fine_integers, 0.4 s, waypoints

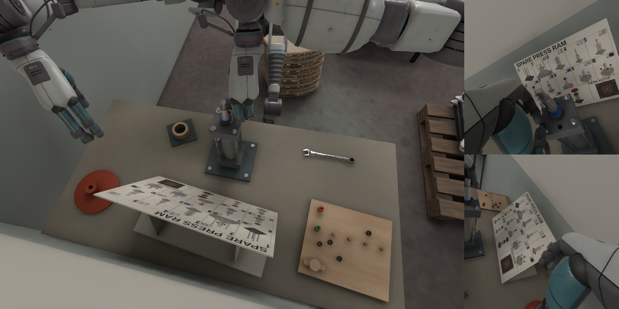R 718 -353 304, 0 0 -100, 80 60 0, 87, tips 21 4 153, 34 111 155, 10 111 155. L 615 17 252, 0 -1 -100, -98 -20 0, 0, tips 24 -43 134, 27 -72 135, 9 -54 85. Base. Camera 999 88 789, -42 -13 -90, -16 98 -6
71815,-35345,30437,13964,28106,-44,8687,2150,416,15326,3395,11138,15460,958,11150,15459,61473,1689,25172,24230,-19864,65,0,2436,-4325,13375,2738,-7164,13513,895,-5424,8528,0,0,0

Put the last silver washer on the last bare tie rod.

71813,-35335,30416,13964,28106,-45,8667,2152,446,15328,3389,11180,15454,952,11205,15459,61437,1716,24229,24231,-19869,71,0,2390,-4610,13291,2783,-6905,13382,893,-5425,8518,2,1,2
